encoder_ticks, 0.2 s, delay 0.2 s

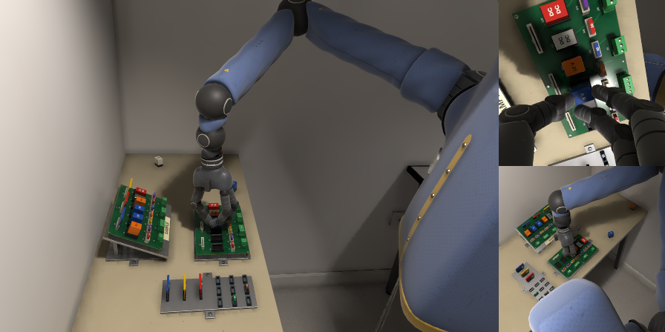R joints 106 29 -120 114 -66 8 -13, 660 -111 72, -7 -1 -100, -99 -9 7, 9, tips 0 -21 176, 15 22 178, -15 0 174. Torso joints 704. Base. Camera 312 745 748, 25 -84 -47, -94 -32 7
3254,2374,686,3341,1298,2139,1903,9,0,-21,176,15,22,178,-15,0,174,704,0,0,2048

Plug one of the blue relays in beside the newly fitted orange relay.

3251,2375,679,3341,1310,2132,1901,0,0,-11,173,15,6,172,-15,0,174,705,0,0,2048
